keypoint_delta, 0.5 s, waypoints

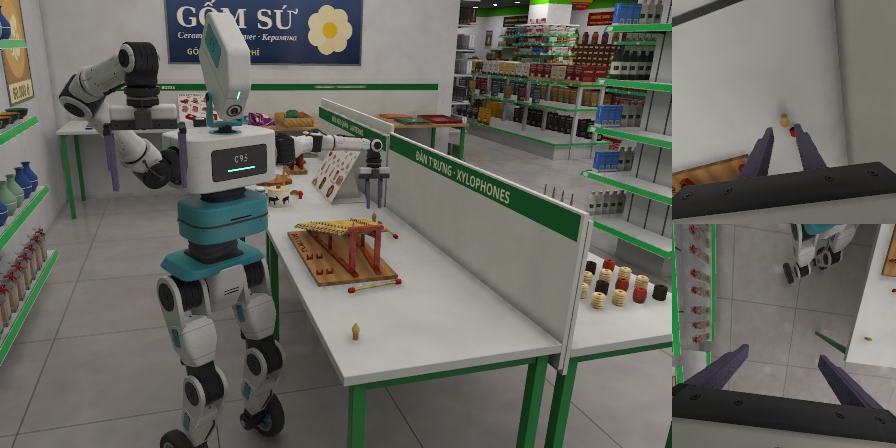R -394 292 1139, 0 100 0, 97 0 26, 128. L 178 662 2262, 3 98 -20, 99 0 14, 38. Base. Camera 739, 1 31 95, 100 -2 0

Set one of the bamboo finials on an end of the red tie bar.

L504547498499500498499499498 B500500500
